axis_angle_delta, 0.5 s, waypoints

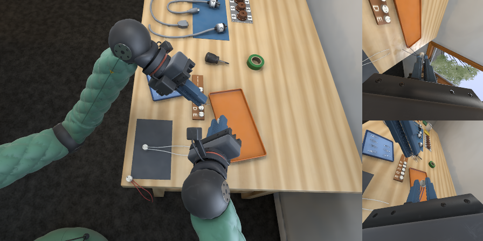R 802 5 147, 79 48 -39, 57 -35 74, 16. L 791 75 181, 38 -77 -52, 35 -40 85, 7. Camera 546 -77 643, 33 27 -90, 75 -65 9

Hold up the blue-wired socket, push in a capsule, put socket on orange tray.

right position: 1.2 -1.1 1.9; rotation: -0.63 -0.66 0.40 7.7; gripper: 0.1
left position: -0.1 -4.3 1.0; rotation: -0.72 0.66 0.19 12.7; gripper: 0.0
